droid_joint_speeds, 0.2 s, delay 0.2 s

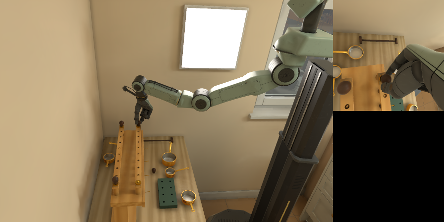R joints 7 54 50 -12 -109 110, 775 -113 350, 22 35 -91, -46 -78 -41, 9, tips 19 37 148, 21 77 150, 8 54 76, -14 51 67. Torso joints 833. Base. Camera 571 1096 1147, 3 -86 -51, -100 -7 5

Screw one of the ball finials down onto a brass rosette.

[0.00, 0.17, -0.35, 0.25, -0.03, 1.42, 1.00, 0.000, 0.000, 0.000, 0.000, 0.000, 0.000, 0.000, 0.000, 0.000, 0.000, 0.000, 0.000, 0.000, 0.000, 0.000, 0.00]
